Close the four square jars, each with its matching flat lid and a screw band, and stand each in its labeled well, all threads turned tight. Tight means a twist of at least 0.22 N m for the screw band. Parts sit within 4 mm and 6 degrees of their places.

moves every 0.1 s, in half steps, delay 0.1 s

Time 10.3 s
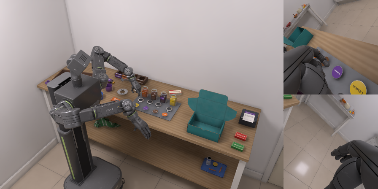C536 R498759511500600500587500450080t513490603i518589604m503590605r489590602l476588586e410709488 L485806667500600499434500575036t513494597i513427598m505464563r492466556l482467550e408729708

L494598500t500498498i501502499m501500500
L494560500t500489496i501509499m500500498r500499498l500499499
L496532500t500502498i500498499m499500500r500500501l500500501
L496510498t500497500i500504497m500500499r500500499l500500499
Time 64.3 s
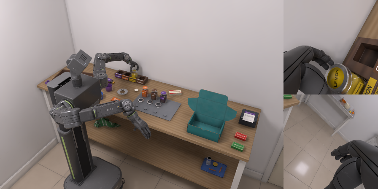C536 R498759511500600500587500450080t513490603i518589604m503590605r489590602l476588586e410709488 L479809774498600500424498435059t513497605i520425605m505425606r492466551l482467546e411745710

L498502495500376496500r500500504l501501502
L497502497502368496500r500500502l500500501
L496500498503370497500l500500501
L496498500504384500500r500500501l500500501
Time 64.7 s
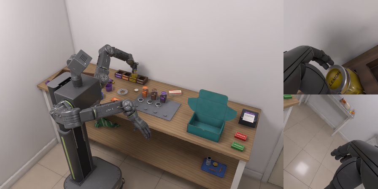C536 R498759511500600500587500450080t513490603i518589604m503590605r489590602l476588586e410709488 L479809773499600498480498402059t512497605i520425605m505424606r492466555l482467549e425725708

L496498500503410499500t500496500i500504500m500505500
L496498498503438499500
L497498497501464498500t500496500i500504500m500505500
Lt501498500i499500500m500501500
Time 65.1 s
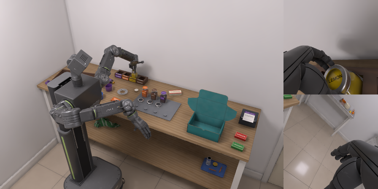C536 R498759511500600500587500450080t513490603i518589604m503590605r489590602l476588586e409709488 L478810774500600500525500403054t512495605i520428605m505428606r492466556l482467550e436725707

L496496498500502500500t501492500i499503500m500503499r500500499l500500499
L497498501500528500500t501484499i499507500m500506499r500500497l501500498
L497498501500558500500t502478497i500510499m500509498
L497498501500594500500t501480497r500500498l501500498
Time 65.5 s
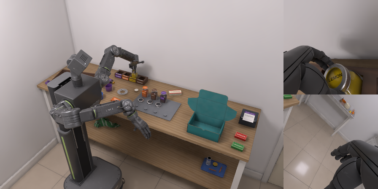C536 R498759511500600500587500450080t513490603i518589604m503590605r489590602l476588586e409709488 L479810774500600500525500403048t513491605i519431606m505431605r492466554l482467548e437726707

L497498501500616500500t501480497i500511499m500510498r500500498l500500498
L497498501500624500500t500484498i499509499m500508499r500500498
L497498501500622500500t500488499i499507499m500506499r500500498l500500498
L499498502501618498500t500491499i499505499m500504499r500500498
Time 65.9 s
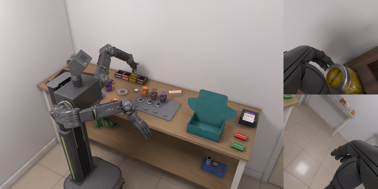C536 R498759511500600500587500450080t513490603i518589604m503590605r489590602l476588586e409709488 L479810774499600499467499406047t513491605i520431605m505432605r492466551l482467546e427724708

L498500499501620498500t500493500i500504500m500503500r500500498l501499498
L496500498501626498500t499494500i500503500r500499498l500499499
L497502497501634498500m500502500
L498502495499632497500t499490499i500505500m500504499l500499500
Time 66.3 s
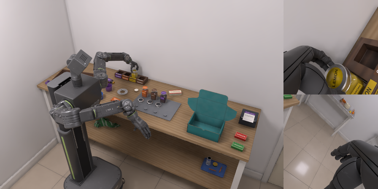C536 R498759511500600500587500450080t513490603i518589604m503590605r489590602l476588586e409709488 L479809774498600499418498443048t513492605i520431605m505432605r492466549l482466544e411742710

L500502496500618496500t499488499i500506500m500505499r499499499
L500500494500592496500i500507500l500499499
L500498494502558496500t499490499i499506500
Lt499492499m500504499r500499499
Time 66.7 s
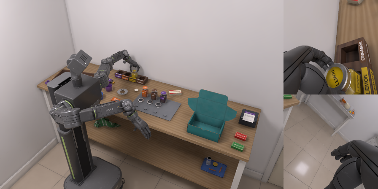C536 R498759511500600500587500450080t513490603i518589604m503590605r489590602l476588586e410709488 L479810774500600499400500499047t513491605i520430605m505432605r491465548l482465544e424757710

Lt500493499i500504499
Li500504500m500503500
Lt501493500r500500501
L497498497t501494500r500501501l500500501
Li500504500
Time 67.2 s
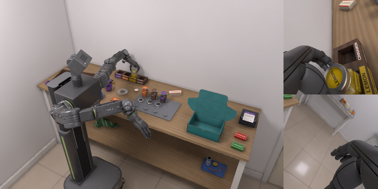C536 R498759511500600500587500450080t513490603i518589604m503590605r489590602l476588586e409709488 L479810774500600500400500507048t512492604i520430606m505432605r491464548l482465543e430757710

Lr500501501
Lt501493500
L497498497500498500500t501496500i500502500m500502500
L496498498500494500500t500499500i500501500m500501500r500500499
L496498498500486500500t500501500i500499500m500499500
L496500498500472500500t500502500i500498500m500498500
